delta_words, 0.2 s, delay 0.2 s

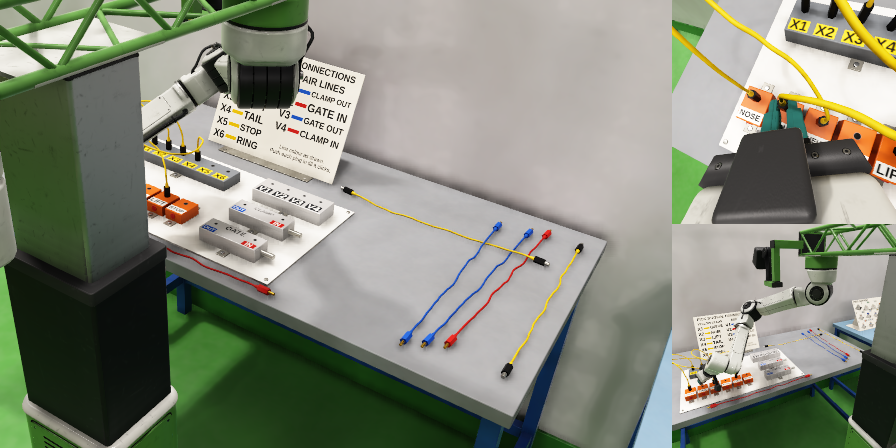R -483 886 1651, 1 71 70, 100 0 -1, 13. Base. Camera 1813, 4 53 85, 100 -8 0

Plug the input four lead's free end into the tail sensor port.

R right 1 down 10 near 2 close 13 B500500500
